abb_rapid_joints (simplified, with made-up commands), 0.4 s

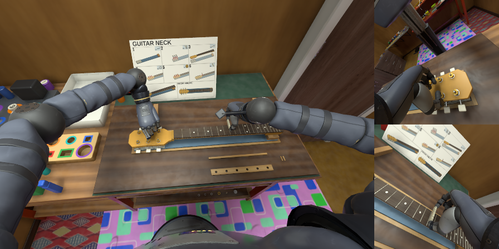R joints 50 63 -70 126 31 -72 71, 478 -244 969, 0 1 -100, 100 -8 0, 24, tips 16 20 124, 16 72 125, 6 45 63, -10 43 56, -22 42 51. L joints 74 14 -93 54 111 -99 -128, 509 91 929, -2 0 -100, 98 19 -2, 10, tips 18 -29 106, 18 -65 108, 6 -43 72, -10 -40 62, -22 -40 56. Torso joints 789. Base. Head -9 54. Camera 123 -13 1492, 58 -9 -81, -16 -99 0
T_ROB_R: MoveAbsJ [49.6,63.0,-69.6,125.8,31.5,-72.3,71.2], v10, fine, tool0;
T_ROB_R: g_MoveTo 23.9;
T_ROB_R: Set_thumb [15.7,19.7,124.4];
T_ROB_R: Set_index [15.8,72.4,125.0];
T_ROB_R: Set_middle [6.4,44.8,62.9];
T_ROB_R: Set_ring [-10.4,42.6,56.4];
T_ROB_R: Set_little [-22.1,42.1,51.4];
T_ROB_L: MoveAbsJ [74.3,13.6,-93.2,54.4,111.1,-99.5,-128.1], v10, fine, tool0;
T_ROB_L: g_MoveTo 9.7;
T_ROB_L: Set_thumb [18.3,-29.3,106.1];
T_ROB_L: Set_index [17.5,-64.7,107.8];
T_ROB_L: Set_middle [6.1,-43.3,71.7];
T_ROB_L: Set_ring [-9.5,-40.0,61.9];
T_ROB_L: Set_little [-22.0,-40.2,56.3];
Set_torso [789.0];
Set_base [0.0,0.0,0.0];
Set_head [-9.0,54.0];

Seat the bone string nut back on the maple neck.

T_ROB_R: g_MoveTo 8.4;
T_ROB_R: Set_thumb [16.9,34.0,122.0];
T_ROB_R: Set_index [17.1,59.1,122.2];
T_ROB_R: Set_middle [6.4,44.9,62.8];
T_ROB_R: Set_ring [-10.6,42.7,56.2];
T_ROB_R: Set_little [-21.5,41.3,51.6];
T_ROB_L: MoveAbsJ [69.8,31.2,-88.3,77.2,114.3,-74.4,-90.5], v300, fine, tool0;
T_ROB_L: g_MoveTo 9.8;
T_ROB_L: Set_thumb [18.1,-29.4,106.1];
T_ROB_L: Set_index [16.8,-64.8,107.8];
T_ROB_L: Set_middle [6.0,-43.3,73.6];
T_ROB_L: Set_ring [-9.5,-40.0,64.6];
T_ROB_L: Set_little [-21.0,-39.2,59.3];
